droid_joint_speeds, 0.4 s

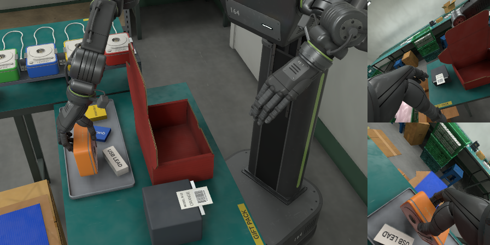R joints 90 8 -106 53 80 -68 67, 654 -51 102, -26 9 -96, 92 -29 -27, 39, tips 13 14 105, 18 67 105, 4 64 106, -11 60 102, -23 60 92. L joints 132 94 -110 133 91 -71 34, 398 301 283, -3 -18 -98, -98 17 0, 81, tips 13 10 103, 18 -89 104, 3 -90 105, -11 -90 102, -24 -88 86. Torso joints 706. Base. Camera 1009 725 852, -50 -57 -65, -75 66 -1

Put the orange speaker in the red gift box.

[0.05, 0.04, 0.02, 0.07, 0.01, -0.04, -0.01, 0.70, 0.000, 0.000, 0.000, 0.000, 0.000, 0.000, 0.000, 0.000, 0.000, 0.000, 0.000, 0.000, 0.000, 0.000, 0.000, 0.00, 0.00, 0.00, 0.00, 0.00, 0.00, 0.00, 0.00, 0.000, 0.000, 0.000, 0.000, 0.000, 0.000, 0.000, 0.000, 0.000, 0.000, 0.000, 0.000, 0.000, 0.000, 0.000, 0.000, 0.000, 0.000, 0.000]
